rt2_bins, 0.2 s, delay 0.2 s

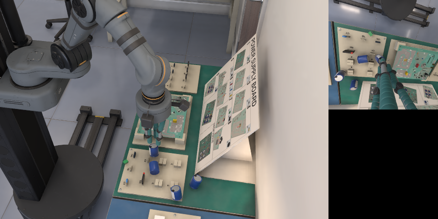R 518 -163 875, -1 4 -100, -80 60 3, 17. Base. Camera 655 -861 1775, -10 67 -73, 99 15 0

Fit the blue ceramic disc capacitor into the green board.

0 121 112 128 126 127 157 222 128 128 128
